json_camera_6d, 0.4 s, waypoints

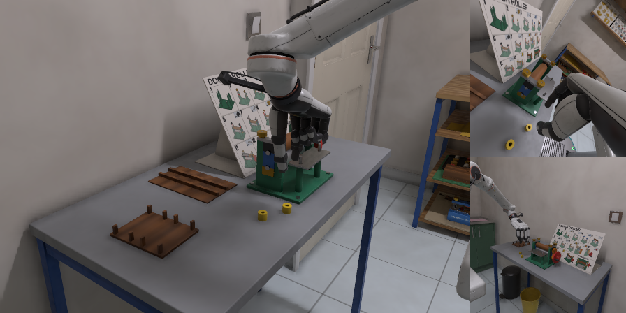R 127 3 948, 2 90 43, 55 -37 75, 25, tips 21 32 177, 22 95 178, 9 61 105, -14 57 93, -30 55 84. Base. Camera 496, 1 -93 -38
{"arm": {"position": [0.127, 0.003, 0.948], "rotation": [-0.836, -0.219, 0.504, 0.549, -0.374, 0.748], "gripper": 0.025, "thumb": [0.021, 0.032, 0.177], "index": [0.022, 0.095, 0.178], "middle": [0.009, 0.061, 0.105], "ring": [-0.014, 0.057, 0.093], "little": [-0.030, 0.055, 0.084]}, "base": [0.000, 0.000, 0.000]}

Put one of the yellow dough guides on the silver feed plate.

{"arm": {"position": [0.116, 0.021, 0.939], "rotation": [-0.840, -0.211, 0.499, 0.541, -0.370, 0.755], "gripper": 0.011, "thumb": [0.022, 0.040, 0.177], "index": [0.021, 0.093, 0.178], "middle": [0.009, 0.062, 0.105], "ring": [-0.014, 0.057, 0.094], "little": [-0.029, 0.055, 0.084]}, "base": [0.000, 0.000, 0.000]}
